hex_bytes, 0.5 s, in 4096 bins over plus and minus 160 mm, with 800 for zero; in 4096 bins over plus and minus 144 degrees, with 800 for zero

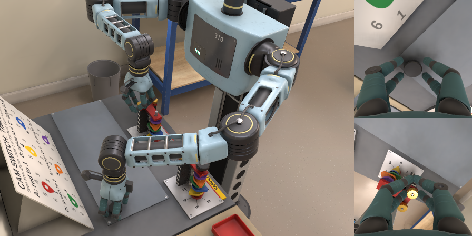R -64 747 909, 0 100 0, -89 0 46, 0, tips 19 -5 130, 19 6 130, -19 17 131, -19 -19 131. L -97 858 588, 0 100 0, 22 0 98, 38, tips 19 27 131, 19 -27 131, -19 -28 131, -19 28 131. Camera 887, 6 65 75, 100 -9 0

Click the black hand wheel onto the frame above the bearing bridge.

7F38587FA8017FD93EFFF8008447C28007A37A98007A07A380085C7A5800800800800800800A92800800800800800800800800800800800800
